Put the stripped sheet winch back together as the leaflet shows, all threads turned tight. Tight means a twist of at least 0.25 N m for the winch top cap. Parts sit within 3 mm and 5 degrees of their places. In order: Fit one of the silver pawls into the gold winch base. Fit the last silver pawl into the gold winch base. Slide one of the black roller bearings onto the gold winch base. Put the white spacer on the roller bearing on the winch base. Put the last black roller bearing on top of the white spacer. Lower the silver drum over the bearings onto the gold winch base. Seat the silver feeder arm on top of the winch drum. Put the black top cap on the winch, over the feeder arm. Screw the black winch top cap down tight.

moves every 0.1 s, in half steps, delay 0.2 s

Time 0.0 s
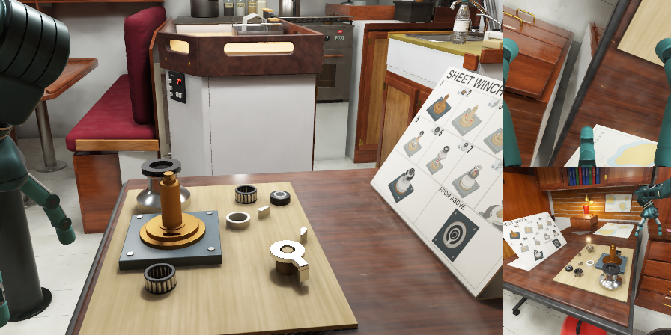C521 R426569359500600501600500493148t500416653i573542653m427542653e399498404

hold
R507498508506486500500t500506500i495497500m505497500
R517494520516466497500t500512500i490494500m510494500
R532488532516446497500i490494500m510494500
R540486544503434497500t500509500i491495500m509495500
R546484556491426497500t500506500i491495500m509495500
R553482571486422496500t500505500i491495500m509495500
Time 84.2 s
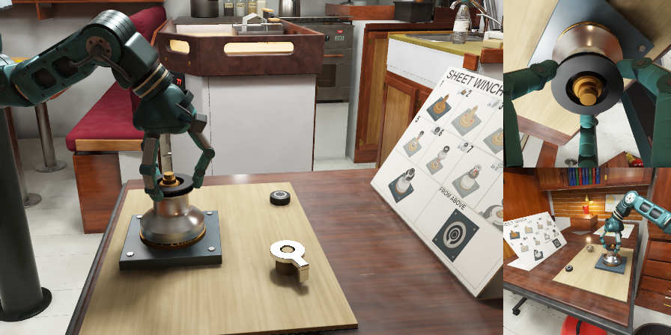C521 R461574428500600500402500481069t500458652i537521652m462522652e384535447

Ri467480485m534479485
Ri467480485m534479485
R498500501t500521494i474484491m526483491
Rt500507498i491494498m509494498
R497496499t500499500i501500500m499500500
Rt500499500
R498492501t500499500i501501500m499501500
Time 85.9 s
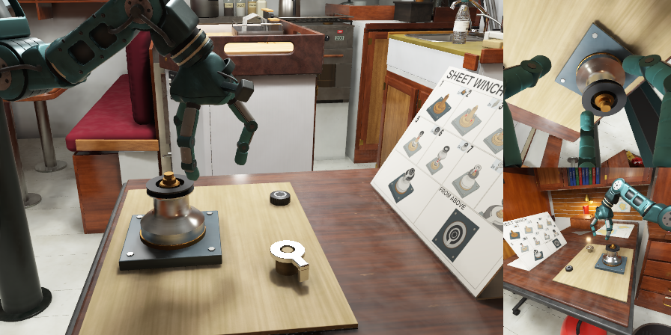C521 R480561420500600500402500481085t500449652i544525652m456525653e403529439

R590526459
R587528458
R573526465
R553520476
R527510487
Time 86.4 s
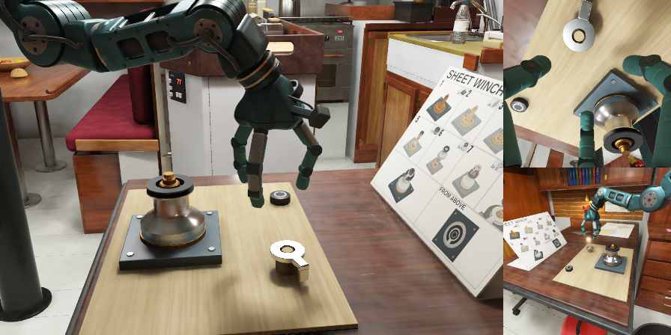C521 R503568409499600500402499481085t500449652i544525652m456525653e423514431

hold
hold
hold
hold
hold
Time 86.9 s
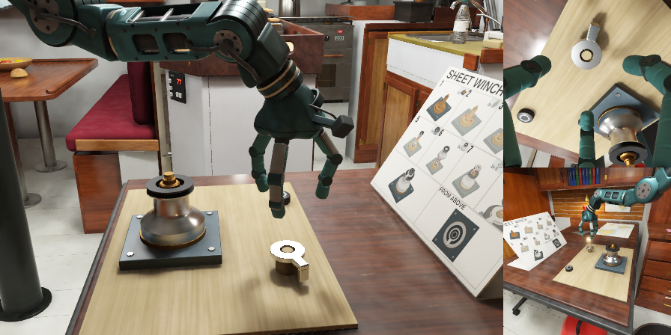C521 R508569407500600500402500481085t500449652i544525652m456525653e429507428

R501502502
R501504502
hold
R502500499
hold
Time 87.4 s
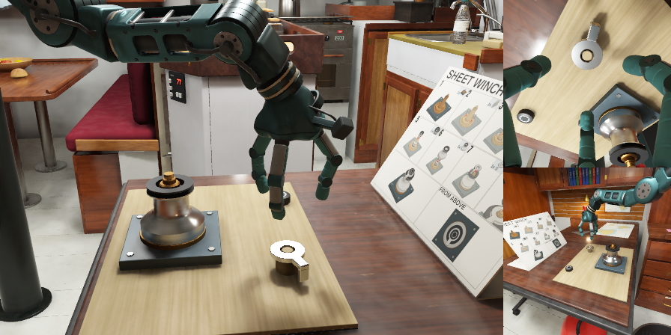C521 R508570407500600500402500481085t500449652i544525652m456525653e429507428

hold
R500504500
R500516500e500518500
R500534500e500534500
R500548500e502544499
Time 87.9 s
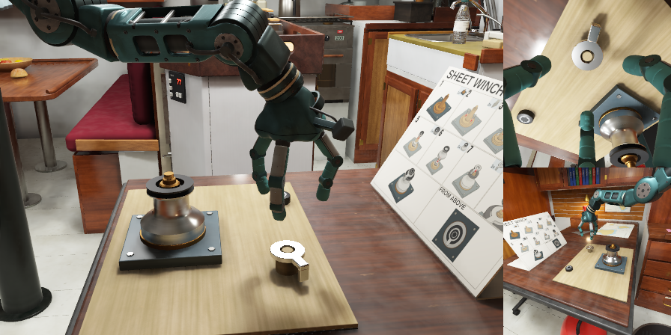C521 R508571407500600500402500481085t500449652i544525652m456525653e430507428

R500552500e502542499
R500548500e502540499
R500538500e500540500
R500524500e500542500
Re500526500
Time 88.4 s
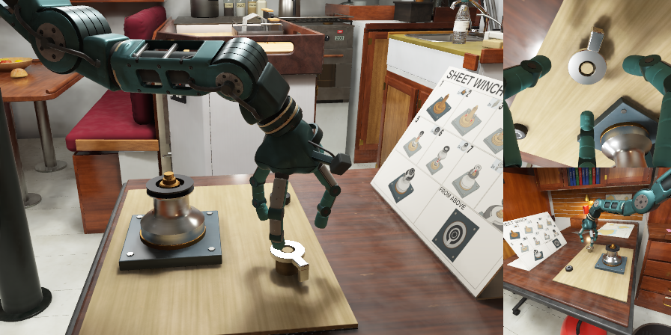C521 R508583407500600500402500481085t500449652i544525652m456525653e430516428

hold
hold
hold
hold
R502514499t500505500i496498500m504498500
R501526497500498500500
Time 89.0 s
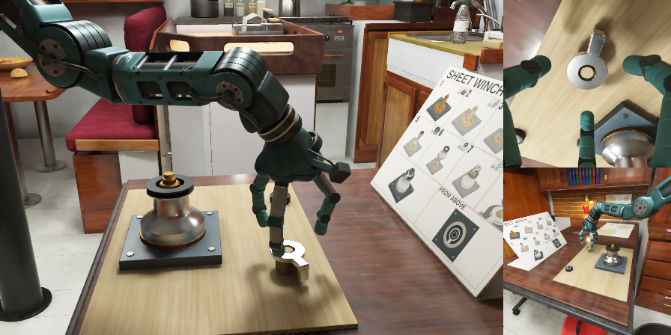C521 R508585407500600500402500481085t500449652i544525652m456525653e429522428

R499532498t500505500i496497500m504498500
R499530498t500505500i496498500m504497500
R500524500t500505500i496498500m504497500
R500514500t500505500i496498500m504497500
Rt500505500i496498500m505497500
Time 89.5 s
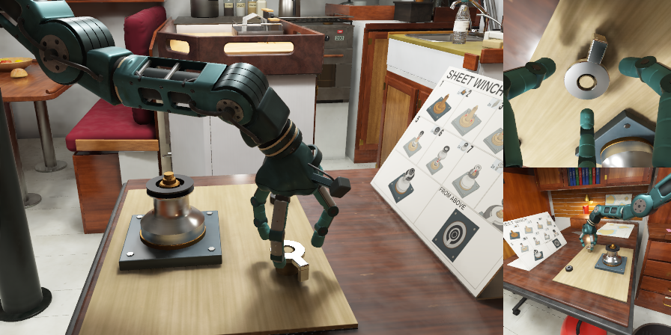C521 R508591406500600500402500480075t500455652i540523652m460523653e431520427

Rt500505500i496498500m505497500
Rt500505500i496497500m505497500
Rt500505500i496497500m505497500
Rt500504500i496497500m505497500
Rt500504500i496497500m505497500
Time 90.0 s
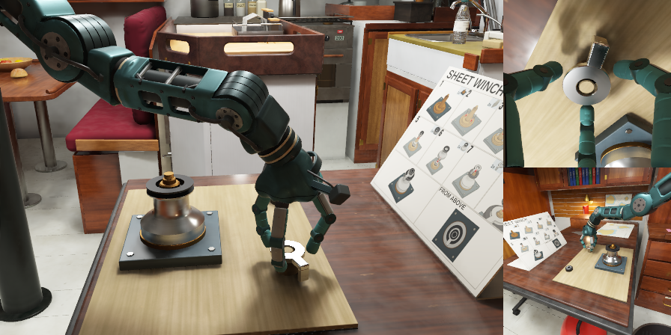C521 R508592406500600500402500480061t500462652i535520653m467519653e431519427

Rt500504500i496497500m505497500
Rt500505500i496497500m501500500
Rt500499500i496497500
Rt500503499i496498499m506497498
Rt500508497i490494496m513492495
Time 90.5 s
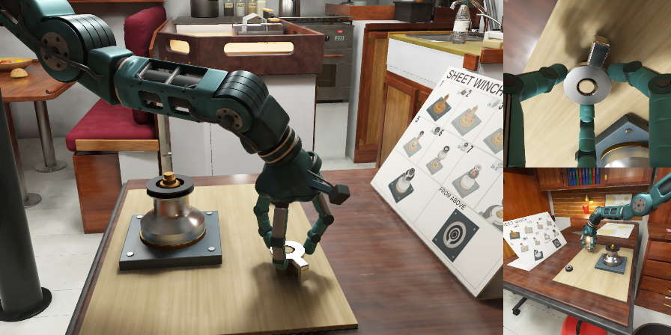C521 R508592406500600500402500480050t500467653i529517653m471517653e431519427

Rt500514496i485491494m519489493
R500496500t500514495i484491493m518489492
R496474501500502500500m518490493
R489450506
R471438514500504500500
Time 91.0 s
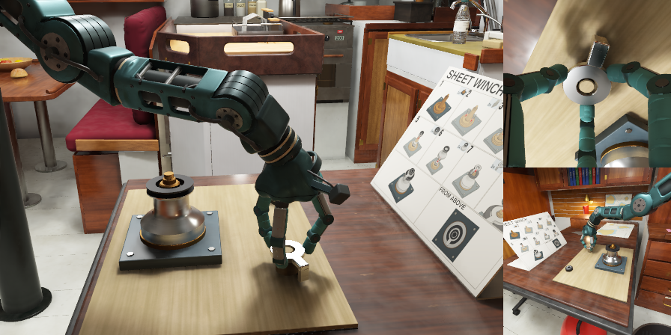C521 R508592406500600500402500480047t500468652i528516652m473516652e431520427

R451436523500506500500
R434438530501508502500
R425440534501510502500
R419448536501510502500
R416452539500508500500
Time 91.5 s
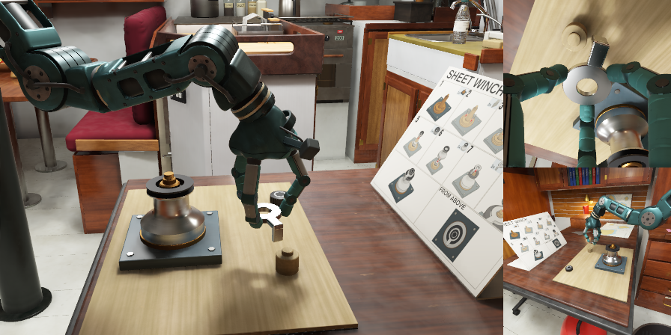C521 R497576412500600500401500485047t500468652i528516652m473516652e421531432

R414456539501508502500
R412460540501508502500
R412468540501508502500
R411476542501508502500
R425494536501508502500
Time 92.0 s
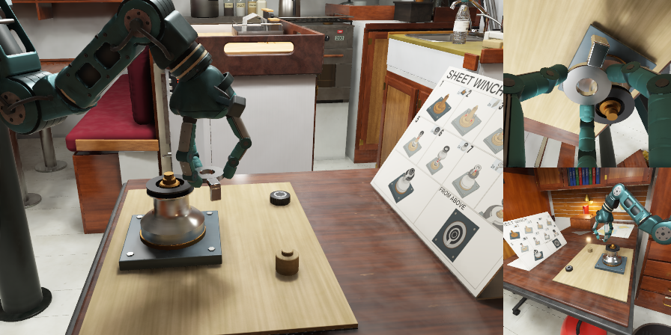C521 R475565421501600500400501493047t500468652i528516652m473516652e406542439

R447512524
R472516511501502502500
hold
R500502500
hold
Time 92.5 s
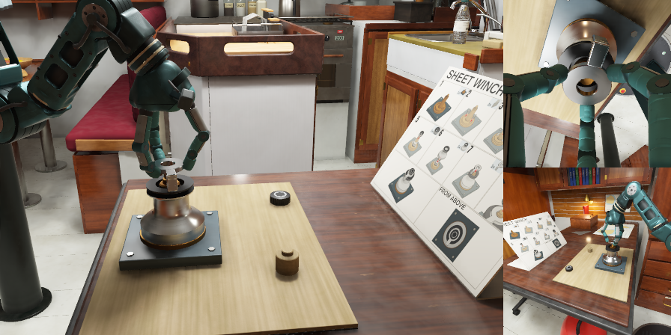C521 R461565428500600500400500498047t500468652i528516652m473516652e394548444

hold
R501506502
R501512502498500501500
R501516502m517489493
R502514499m517489493
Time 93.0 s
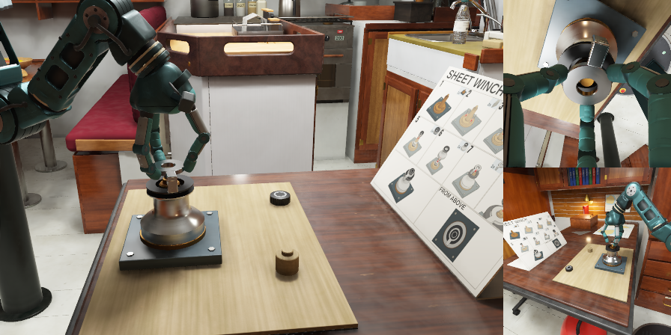C521 R461566428500600501400500497047t500468652i528516652m473516652e393548444

R500514500m517489493
R498512501m517489493
R500510500m517489493
R500506500m516489493
Rm516489493
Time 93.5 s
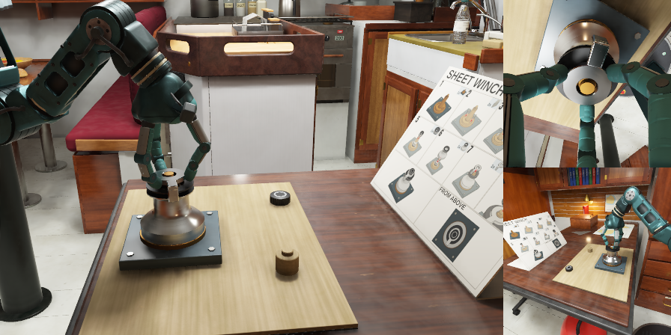C521 R461570428500600500400500497047t500468652i528516652m473516652e391549445

Rm516489493
Rm516489494
Rm516489494
R500502500t500512496i486492494m515490494
Rt500505499i493496498m507495498
Rt500499500i500500501m500500501
Rt500499500i501500500m499501500
Rt500499500i501501500m498501500
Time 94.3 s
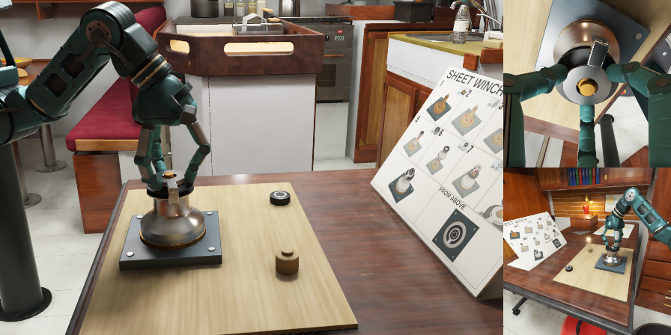C521 R461570428500600500400500497048t500468652i528516652m473516652e391549445

Rt500498500i502501500m498501500
Rt500496500i503502500m497502500
Rt500490500i510506500m490506500
Rt500486500i516509500m483510500
Rt500488500i518511499m481511499
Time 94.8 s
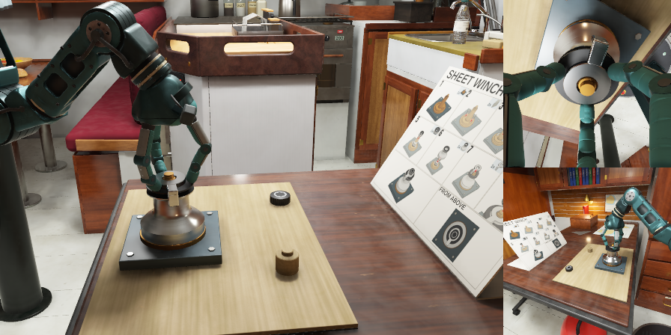C521 R461570428500600500400500497054t500464652i530517652m470517652e391549445

Ri510506500
Ri502501500m497502500
Rm503498501
R496500499i497498500
R489500497
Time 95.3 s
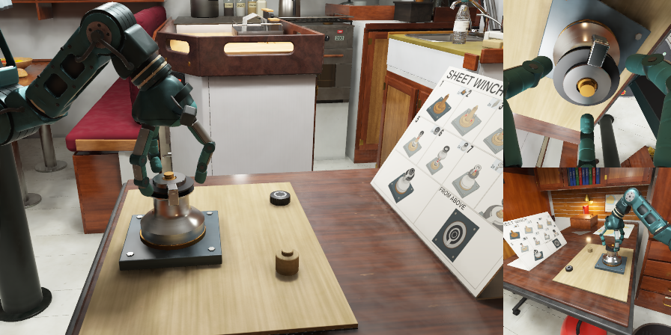C521 R461571428500600500400500497089t500450653i546527652m452527652e391549445

R487498487500498500500
R492500475500494500500
R494500468500490500500
R491500467500488500500
R485500469500490500500
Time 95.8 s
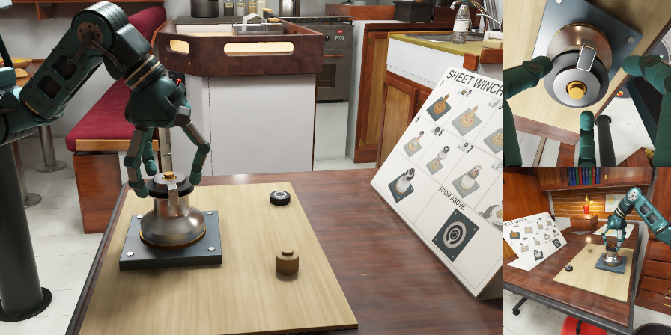C521 R459571425500600500400500495084t500450653i544525652m456525653e390549445

R482500470500490500500
R478500473500490500500
R477500476500488500500
R475500481500488500500
R472500486501490502500
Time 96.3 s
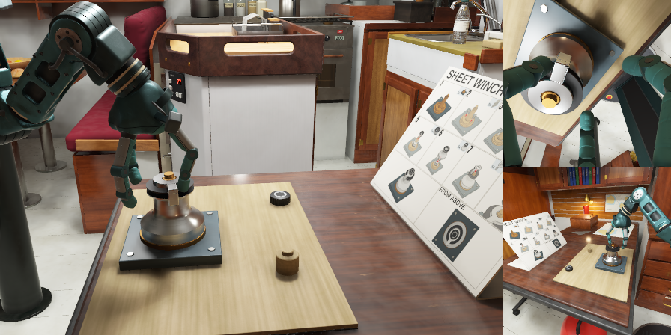C521 R455571417500600500401500485084t500450653i544525652m456525653e389549442

R472500491501490502500
R471500495500490500500
R470500499500490500500
R470500504500488500500
R473500507500488500500
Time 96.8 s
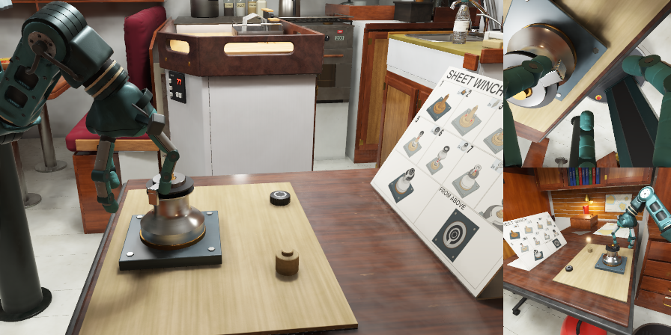C521 R447571414500600500403500475085t500450653i544525652m456525653e385550441

R476500510500490500500
R481500513501490502500
R485500511501490502500
R492500509500492500500
R496500506
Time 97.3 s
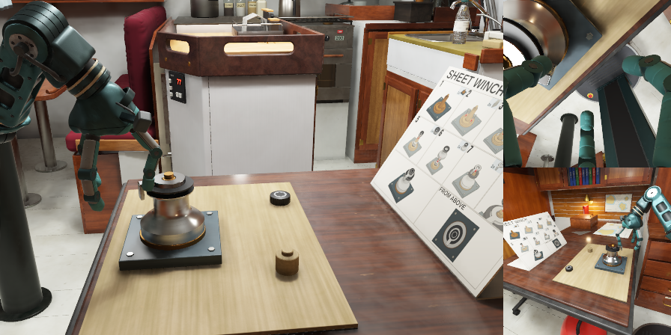C521 R441571417500600500406500466084t500450653i544525652m456525653e381551443

R497500505
R497500505
R499498503
R501494497
R504486494
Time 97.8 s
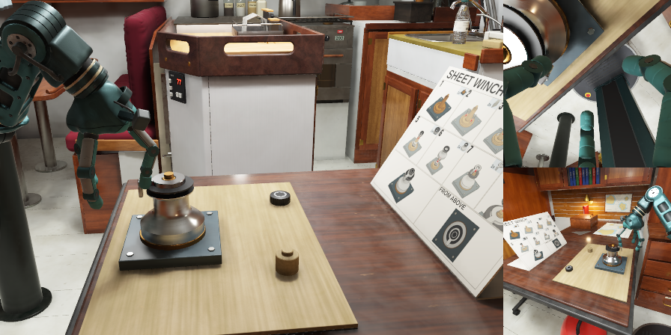C521 R440571418500600500407500464084t500450653i544525652m456525653e380551444

R506478492
R506480492
hold
R500498500
hold
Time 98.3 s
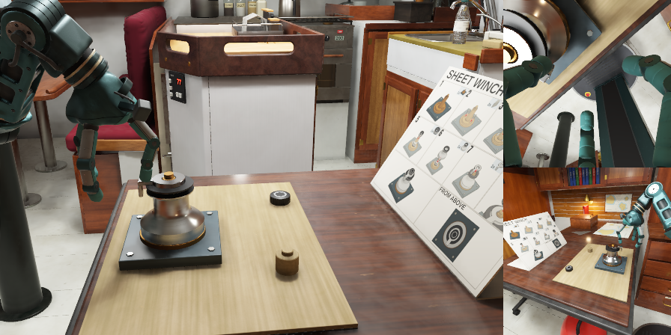C521 R441567417500600500407500464084t500450653i544525652m456525653e383550442

hold
hold
R514478510t500504500i497498500m503498500
R533460523500498500500t500505500i496497500m504498500
R559466544t500505500m504497500
R579486560500498500500t500505500i496498500m504497500
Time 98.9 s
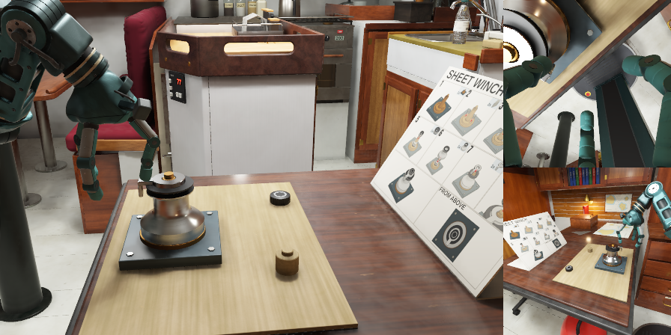C521 R442565417500600500407500464083t500450653i543525652m457525653e384550441

R591504569500496500500t500505500i496498500m504497500
R591514569500496500500i496498500m504497500
R588524568t500504499i495497499m505497499
R587530566499498498500t500501500i498499500m502499500
R587534566499496498500
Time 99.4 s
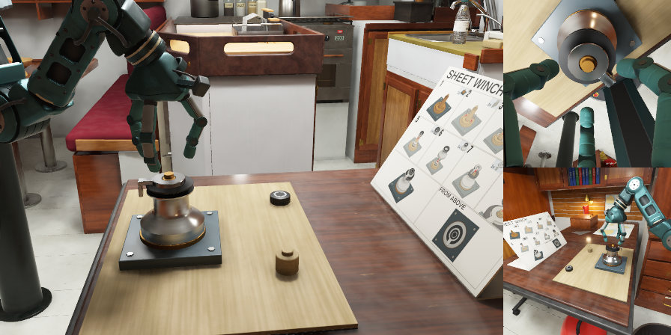C521 R461562432499600500408499461069t500458653i538522652m463522653e397546442

R587536564
R587540564501498497500
R586544562501496497500
R584548561
R582550561501496497500
